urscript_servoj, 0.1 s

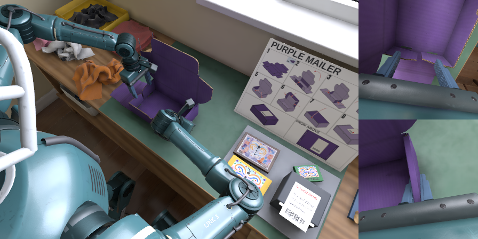R joints 59 19 -88 101 -155 83 -97, 485 -13 748, 58 2 -81, 4 -100 1, 10. L joints 97 45 -115 98 95 -66 -38, 474 210 803, 1 -8 -100, -100 -3 -1, 73. Torso joints 313. Base. Camera 147 -279 1480, 38 35 -85, 63 -78 -4
servoj([1.0331, 0.3274, -1.5272, 1.7620, -2.7093, 1.4477, -1.6993]) # right
rq_move(232) # right
servoj([1.6986, 0.7824, -2.0019, 1.7029, 1.6666, -1.1543, -0.6685]) # left
rq_move(85) # left
set_torso([0.313])
set_base([0.000, 0.000, 0.0000])

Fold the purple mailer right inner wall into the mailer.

servoj([1.0127, 0.3236, -1.5559, 1.7283, -2.7483, 1.3981, -1.6970]) # right
rq_move(225) # right
servoj([1.6699, 0.7695, -2.0105, 1.6715, 1.6779, -1.1478, -0.6913]) # left
rq_move(79) # left
set_torso([0.310])
set_base([0.000, 0.000, -0.0003])
